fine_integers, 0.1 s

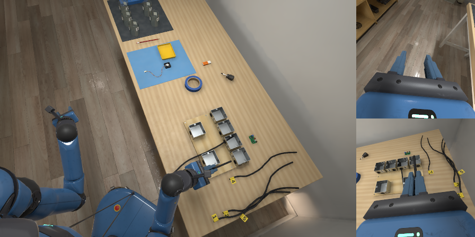R 498 -240 239, 69 -49 -54, -59 -81 -1, 7. L 378 506 162, 35 74 -57, 91 -42 0, 48. Base. Camera 278 -146 1048, 38 17 -91, 51 -86 6
49799,-23991,23896,24013,-7871,13250,684,37756,50585,16150,-20350,-13004,-10649,4833,0,0,0

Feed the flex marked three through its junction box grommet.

49663,-23883,19425,24419,-7922,12721,42,37754,50560,16163,-20348,-13000,-10654,4833,8,20,2
